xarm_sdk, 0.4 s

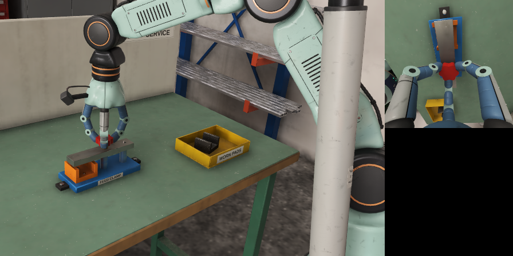R 450 279 94, 0 0 -100, 85 -52 0, 28, tips 0 -22 145, 19 10 146, -20 10 146. Base. Camera -306 719 536, 66 -63 -42, -65 -75 11
arm.set_servo_cartesian([449.5, 278.8, 93.7, -179.8, 0.0, 58.4])
arm.set_gripper_position(167)
arm.move_thumb(0.0, -21.8, 145.1)
arm.move_index(19.3, 10.5, 145.6)
arm.move_middle(-19.5, 10.3, 145.5)
base.move(0.0, 0.0, 0.0)

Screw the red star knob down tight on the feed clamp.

arm.set_servo_cartesian([450.5, 279.1, 94.7, -180.0, 0.2, 7.1])
arm.set_gripper_position(80)
arm.move_thumb(0.0, 2.9, 131.0)
arm.move_index(-13.6, -6.0, 122.7)
arm.move_middle(12.2, -7.5, 123.5)
